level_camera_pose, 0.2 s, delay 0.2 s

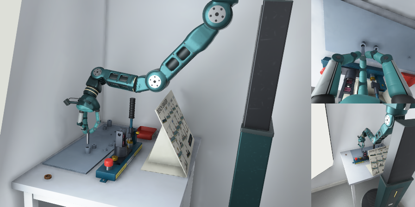R -264 445 1171, 0 100 0, 49 0 87, 11, tips 0 -14 152, 12 7 152, -12 7 152. Base. Camera 563, 2 25 97, 100 -8 0
R434611543500600500549500587011t500500500i500500500m500500500 B500500500

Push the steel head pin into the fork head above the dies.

R435608541502600505549494587018t500524485i469482475m530483476
